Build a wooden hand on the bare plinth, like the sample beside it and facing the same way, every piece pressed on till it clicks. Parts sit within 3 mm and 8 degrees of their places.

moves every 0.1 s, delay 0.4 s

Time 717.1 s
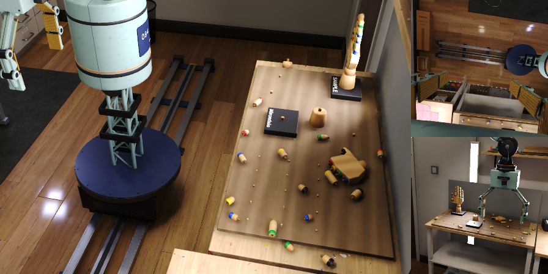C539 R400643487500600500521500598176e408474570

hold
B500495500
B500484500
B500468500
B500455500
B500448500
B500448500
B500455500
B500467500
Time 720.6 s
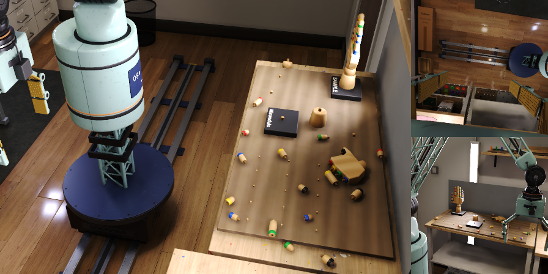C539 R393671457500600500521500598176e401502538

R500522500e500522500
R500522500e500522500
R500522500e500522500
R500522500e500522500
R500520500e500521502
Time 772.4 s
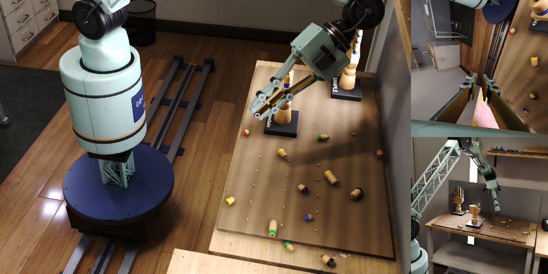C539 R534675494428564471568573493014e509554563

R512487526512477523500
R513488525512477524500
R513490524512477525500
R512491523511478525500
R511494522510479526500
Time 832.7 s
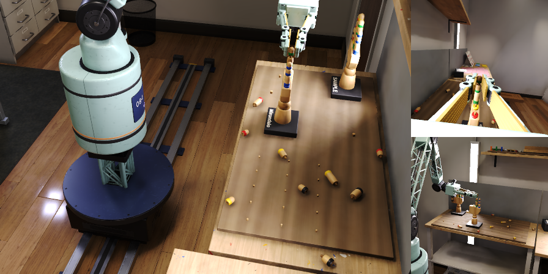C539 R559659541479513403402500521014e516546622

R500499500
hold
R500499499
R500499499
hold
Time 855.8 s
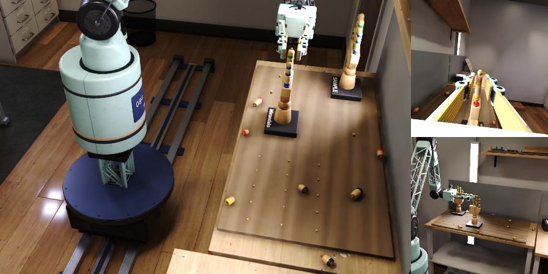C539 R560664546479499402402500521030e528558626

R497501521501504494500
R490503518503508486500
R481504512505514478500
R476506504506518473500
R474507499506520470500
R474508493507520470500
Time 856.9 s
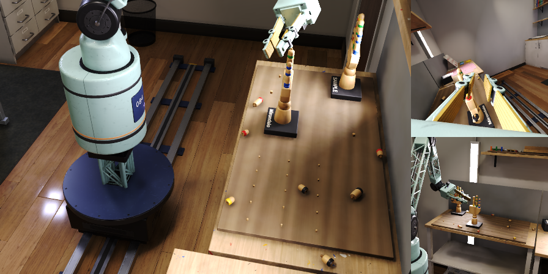C539 R548668555455525414425543551030e519550625

R480508463504522471500
R481508462503523472500
R483510461502524474500
R484510461501526475500
R487512461501527477500
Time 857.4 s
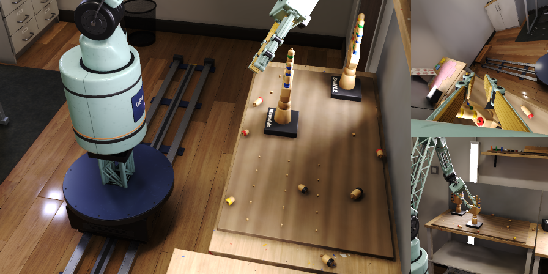C539 R536673541449558436480565574030e501536606

R488513461500529479500
R490515461499530480500
R491517460499530482500
R491518460499530483500
R492520459499531484500
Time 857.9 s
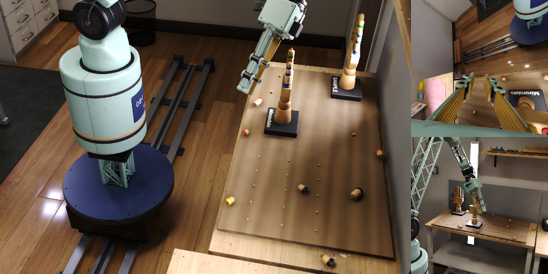C539 R527678521457581460545558569030e484529588

R492520459498532485500
R494521458498533486500
R494523458498533487500
R494523458498532487500
R494523458499533487500
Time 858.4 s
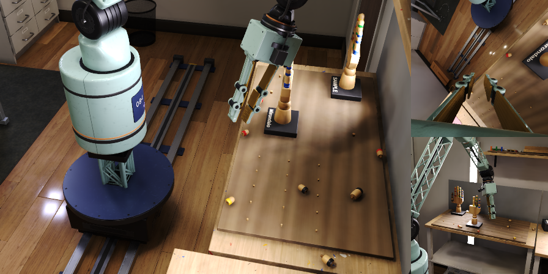C539 R522687500468593481589536528030e478531569

R494522458499533488500
R495522459499532488500
R496521463499530489500
R497517468499525491500
R498513478499517494500
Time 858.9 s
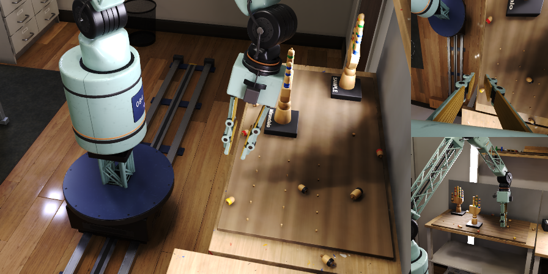C539 R518699477483598496594515468030e473538548

R499508488499510496500
R500503496
hold
hold
hold
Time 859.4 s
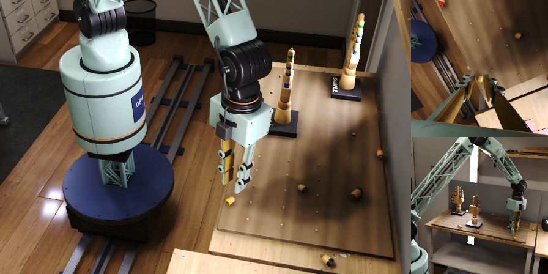C539 R516708459498600501568502427030e468546532

hold
hold
R500501501
hold
hold
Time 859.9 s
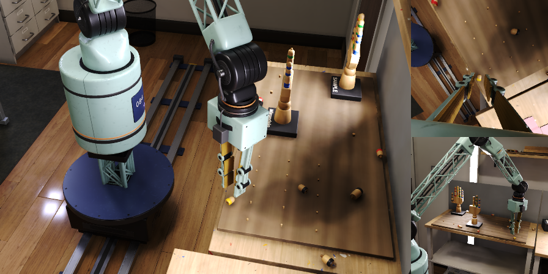C539 R516709458500600500566500425030e467546532

hold
R500511500
R500521499
R500526499
R500521500
R500512501
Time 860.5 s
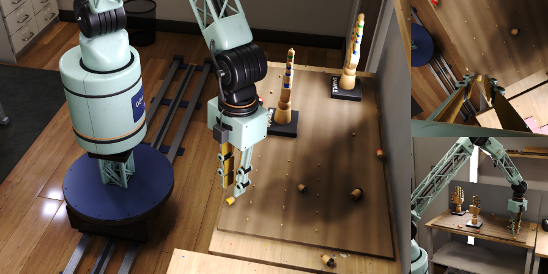C539 R516709458500600500566500425030e468546531

R500505500
hold
hold
hold
hold
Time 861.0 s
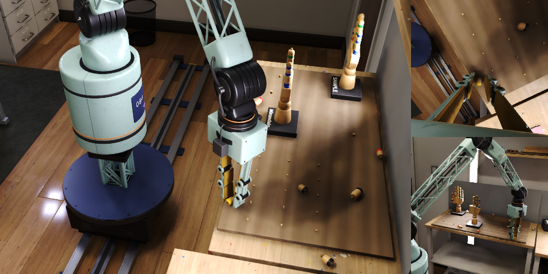C539 R516720458500600500566501425030e470551527

hold
hold
hold
R500500499500500500469
hold
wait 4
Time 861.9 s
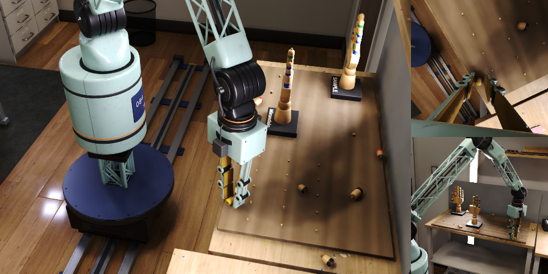C539 R516719458500600500566500425030e470551527

hold
hold
R500487500
R500475502500499500500
R501467509500492503500
R503470516500484507500
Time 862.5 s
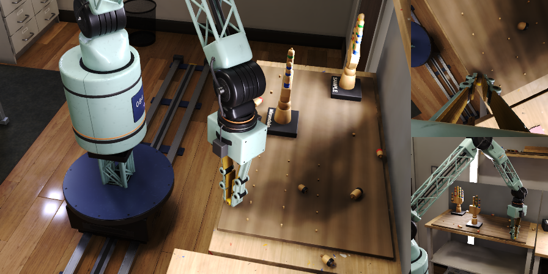C539 R516719458500600500566500425015e470551527

R504472524501476512500
R504473529501471515500
R504475530501468517500
R503474530501468517500
R504474530502468518500
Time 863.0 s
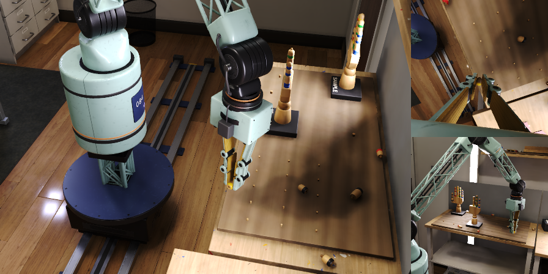C539 R517706462495600499577503436015e469545534

R504474530503469518500
R505475531503469519500
R505474532503469520500
R507473532504470520500
R507474532504470520500
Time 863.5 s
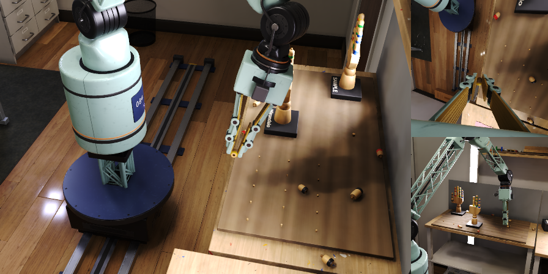C539 R519692478470595490595528487015e477539550

R508475532504471521500
R509474532504471522500
R510475531504472523500
R511476531504473523500
R513477531503473524500
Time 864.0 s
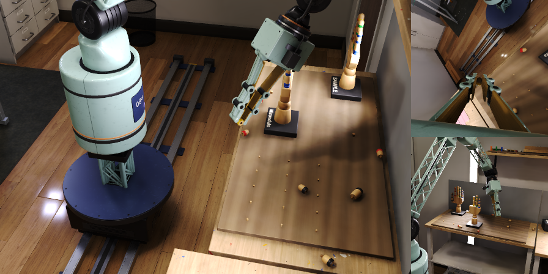C539 R522679494451583473574556538015e485536567

R514478531503474525500
R517479531502476527500
R519481531502477528500
R521482532501478529500
R522483532500479530500
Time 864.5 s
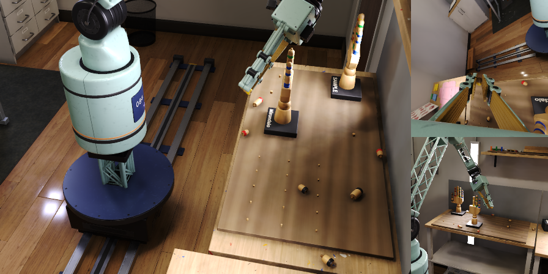C539 R528666510442564450520571567015e493535584

R525486532499480530500
R526487532498481530500
R527489532498480530500
R528491531499479530500
R529494529499479530500
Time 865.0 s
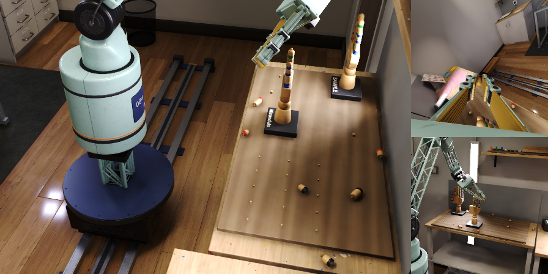C539 R538656526442537427457562565015e505539601

R528496527499480529500
R525499522500482525500
R519503517500485521500
R511508507500490514500
R506511500500494507500
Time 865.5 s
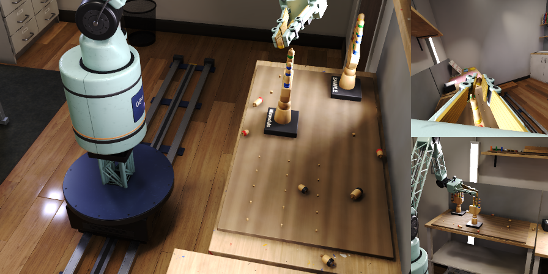C539 R553651542461509408412526540015e516546618

R502508496501498503500
hold
hold
hold
R500502500
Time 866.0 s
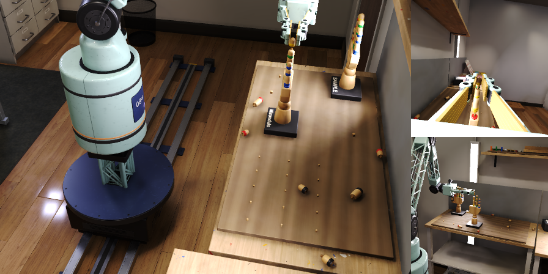C539 R560654547479500402402500521015e520550626

R500504501
R500505501
R500505500
R500505500
R500506500
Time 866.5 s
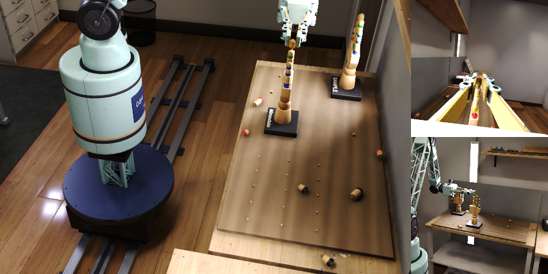C539 R560654547479501402402500521015e520550626

R500507500
R500508499
hold
hold
R500503500
